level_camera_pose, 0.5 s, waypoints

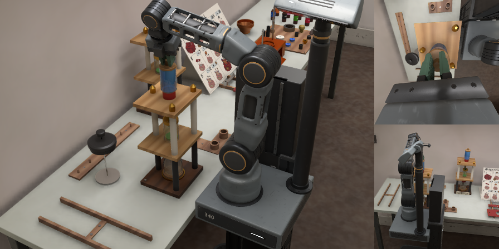R -80 684 1365, 12 94 32, 93 1 -38, 15. Base. Camera 2006, -1 57 82, 100 3 0
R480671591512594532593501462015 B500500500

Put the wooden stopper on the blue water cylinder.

R480671591512594531593501462025
